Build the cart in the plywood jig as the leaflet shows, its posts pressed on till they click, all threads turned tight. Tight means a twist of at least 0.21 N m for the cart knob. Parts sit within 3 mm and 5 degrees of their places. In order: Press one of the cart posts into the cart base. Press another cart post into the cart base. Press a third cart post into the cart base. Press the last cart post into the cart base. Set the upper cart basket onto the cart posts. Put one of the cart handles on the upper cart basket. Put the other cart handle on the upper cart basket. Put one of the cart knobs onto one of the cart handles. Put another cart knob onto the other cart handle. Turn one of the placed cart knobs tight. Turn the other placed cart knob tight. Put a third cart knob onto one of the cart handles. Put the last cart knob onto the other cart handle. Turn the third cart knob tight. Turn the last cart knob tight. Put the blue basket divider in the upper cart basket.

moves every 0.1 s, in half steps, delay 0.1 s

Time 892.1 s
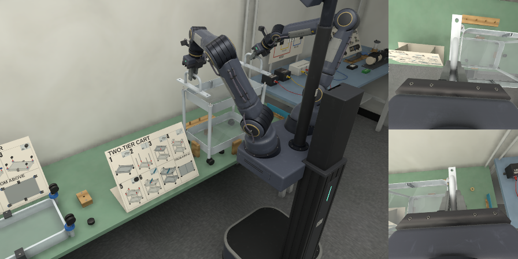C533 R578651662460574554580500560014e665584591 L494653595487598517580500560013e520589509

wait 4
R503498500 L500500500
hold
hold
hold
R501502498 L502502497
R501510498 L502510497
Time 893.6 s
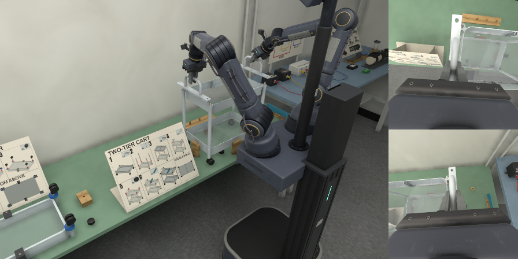C533 R578657662460574554580500560014e663583592 L494658595487598517580500560013e519589509

hold
hold
R502498497 L501498498
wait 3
R501500498 L504498498
R500500497 L506500499
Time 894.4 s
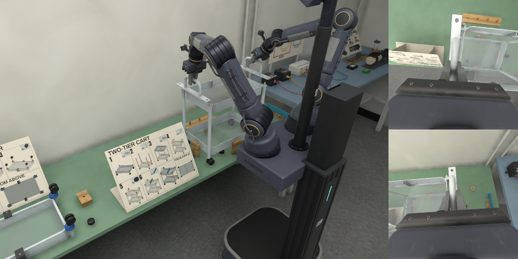C533 R578657662460574554580500560014e663583592 L494659595487598517580500560013e519589509

R499502494 L506500502499502502500
R496502492 L508502503
R494502491 L509502504
R494502491 L509502504
R494502491 L509502504
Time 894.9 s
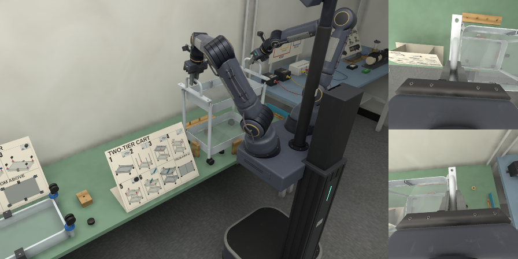C533 R577658661460574554580500560014e662583592 L496660596487598517580501560013e518590511

R494502491499500502500 L509502504
R494504491 L511502506499500502500
R496504492 L511502506
R498504493 L509502504
R498506493 L506504502
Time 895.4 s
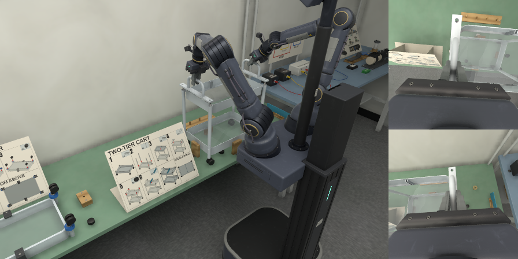C533 R575660659460574553580500560014e661583593 L498661598486598516580502560013e517590512

R498508496 L504506501
R501508498 L503506500
R501508498 L501508498
R501508498 L501510498
R501508498 L501510498
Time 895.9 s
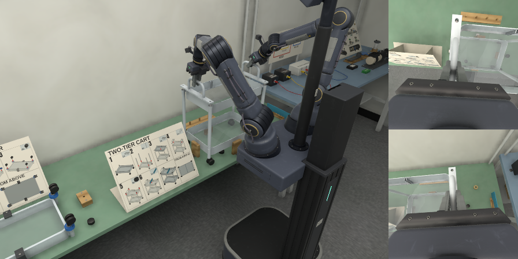C533 R575662659460574553580500560014e660583593 L498663599486598516580501560013e517590513

R501508498 L501508498
R501508498500500500500 L501508498
R501510498 L501510498
R501508498 L501508498
R501506498 L501506498
